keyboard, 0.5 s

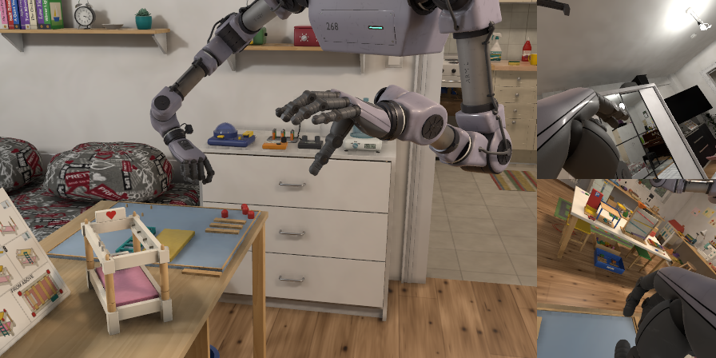R -204 497 1625, 9 99 -6, 72 -10 -68, 16, tips 16 25 109, 23 68 109, 5 44 74, -11 40 66, -27 37 59. L 50 202 884, -77 54 -33, 41 82 39, 96, tips 15 12 123, 26 -105 124, 5 -106 125, -16 -106 122, -40 -102 103. Base. Camera 679, 0 28 96, 100 0 0

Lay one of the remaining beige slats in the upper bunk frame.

R> d17 f41 w19 i2 e18 j1 x1
